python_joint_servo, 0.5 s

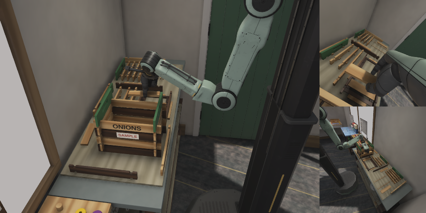R joints 16 5 112 -35 -101 72, 492 -230 198, 13 0 -99, -12 -99 -2, 17, tips 19 31 149, 20 80 150, 9 53 79, -13 46 71. Torso joints 836. Base. Camera 406 943 948, 1 -81 -58, -100 -1 -1
arm.servo_j([0.274, 0.081, 1.950, -0.613, -1.762, 1.262])
arm.gripper.move(0.017)
arm.move_thumb(0.019, 0.031, 0.149)
arm.move_index(0.020, 0.080, 0.150)
arm.move_middle(0.009, 0.053, 0.079)
arm.move_ring(-0.013, 0.046, 0.071)
torso.move(0.836)
base.move(0.000, 0.000, 0.000)

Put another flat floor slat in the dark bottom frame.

arm.servo_j([0.527, 0.080, 1.740, -0.361, -1.593, 1.181])
arm.gripper.move(0.002)
arm.move_thumb(0.020, 0.047, 0.145)
arm.move_index(0.022, 0.066, 0.147)
arm.move_middle(0.008, 0.053, 0.079)
arm.move_ring(-0.013, 0.046, 0.072)
